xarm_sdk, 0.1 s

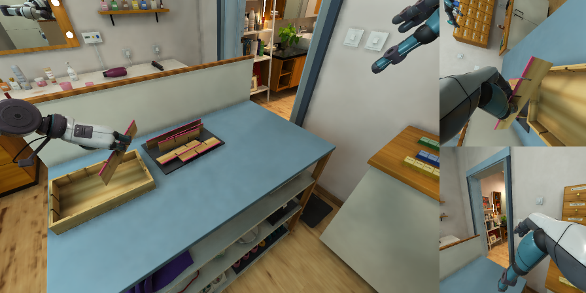R 679 -278 1328, 62 38 -69, 77 -48 42, 119, tips 21 -14 152, 30 130 154, 6 130 155. L 670 415 993, 63 3 -78, -10 99 -5, 0, tips 22 -49 153, 29 -67 154, 6 -69 153. Base. Camera 222 11 1399, 77 10 -63, 13 -99 0
right.set_servo_cartesian([679.5, -278.4, 1327.7, 148.3, -36.0, 78.2])
right.set_gripper_position(850)
right.move_thumb(21.3, -13.6, 151.9)
right.move_index(29.9, 129.6, 153.6)
right.move_middle(5.7, 130.3, 154.5)
left.set_servo_cartesian([670.3, 415.0, 993.4, -176.2, 38.6, -171.6])
left.set_gripper_position(0)
left.move_thumb(21.5, -49.0, 152.6)
left.move_index(28.9, -67.5, 153.9)
left.move_middle(6.2, -68.9, 153.5)
base.move(0.0, 0.0, 0.0)

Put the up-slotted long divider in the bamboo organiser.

right.set_servo_cartesian([679.6, -278.4, 1327.6, 148.4, -36.0, 78.1])
right.move_thumb(21.2, -13.5, 151.9)
right.move_index(30.0, 129.5, 153.6)
right.move_middle(5.7, 130.2, 154.5)
left.set_servo_cartesian([650.6, 421.9, 993.3, -175.5, 38.2, -184.2])
left.move_thumb(24.4, -66.4, 145.9)
left.move_index(28.8, -55.9, 149.3)
left.move_middle(6.5, -63.5, 151.0)
